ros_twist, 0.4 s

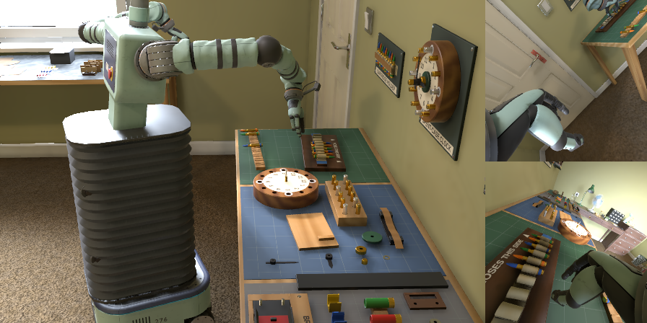R 528 -257 62, 21 -20 -96, -69 -72 0, 14, tips 13 21 104, 13 58 106, 5 37 62. L 301 421 202, 0 1 -100, -94 34 0, 26, tips 13 -12 104, 13 -66 105, 5 -36 62. Base. Camera -285 -1783 753, 33 84 -42, 93 -37 -1

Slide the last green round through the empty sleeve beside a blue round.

right_twist: {linear: {x: -0.053, y: 0.074, z: 0.006}, angular: {x: 0.03, y: 0.01, z: -1.34}}
right_gripper: {position: 0.014}
right_thumb: {thumb_x: 0.000, thumb_y: 0.000, thumb_z: 0.000}
right_index: {index_x: 0.000, index_y: 0.000, index_z: 0.000}
right_middle: {middle_x: 0.000, middle_y: 0.000, middle_z: 0.000}
left_twist: {linear: {x: 0.000, y: 0.001, z: 0.000}, angular: {x: 0.00, y: 0.00, z: 0.00}}
left_gripper: {position: 0.027}
left_thumb: {thumb_x: 0.000, thumb_y: 0.000, thumb_z: 0.000}
left_index: {index_x: 0.000, index_y: 0.000, index_z: 0.000}
left_middle: {middle_x: 0.000, middle_y: 0.000, middle_z: 0.000}
cmd_vel: {linear: {x: 0.000, y: 0.000}, angular: {z: 0.000}}
